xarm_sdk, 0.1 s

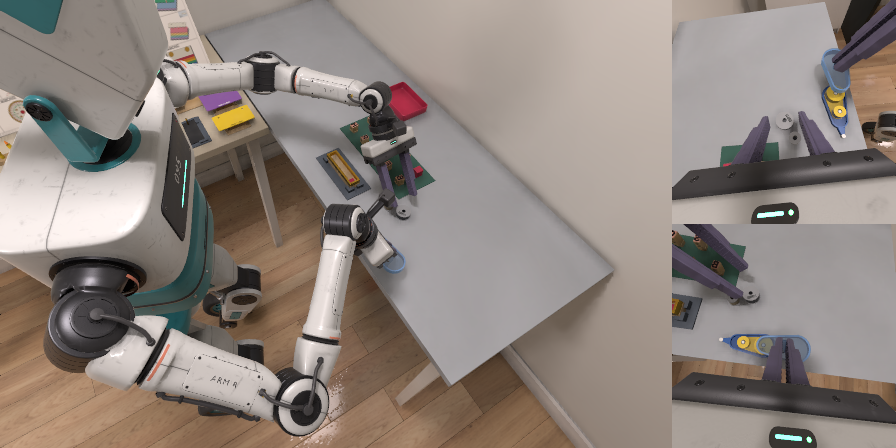R 529 -26 70, 46 19 -87, 39 -92 1, 7. L 600 122 65, 25 -53 -81, -90 -43 1, 54. Base. Camera 344 -427 866, 8 52 -85, 99 -14 0
right.set_servo_cartesian([528.9, -26.2, 69.9, 179.7, -29.7, 23.1])
right.set_gripper_position(47)
left.set_servo_cartesian([599.8, 122.1, 64.9, 179.5, -35.8, -64.2])
left.set_gripper_position(360)
base.move(0.0, 0.0, 0.0)

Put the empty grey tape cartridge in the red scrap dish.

right.set_servo_cartesian([527.4, -23.0, 69.9, 179.7, -29.7, 23.1])
right.set_gripper_position(0)
left.set_servo_cartesian([600.6, 120.3, 63.0, 179.6, -35.7, -64.2])
base.move(-0.1, 0.0, 0.0)
